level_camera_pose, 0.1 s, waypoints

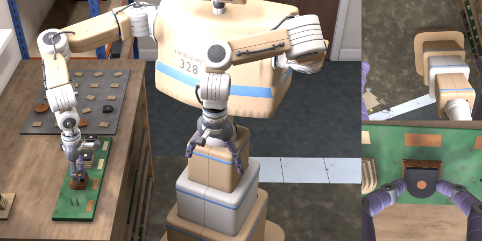R -374 1156 1223, 0 100 0, -5 0 -100, 35, tips 0 -26 146, 0 25 147. L 59 899 985, 0 100 0, -89 0 46, 126, tips 0 75 146, 0 -74 147. Base. Camera 2022, -2 61 79, 100 3 0
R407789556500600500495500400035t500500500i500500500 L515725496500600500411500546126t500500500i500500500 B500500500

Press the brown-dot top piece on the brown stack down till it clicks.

R407788556500600500495500400017t500502499i500495499 B501500500
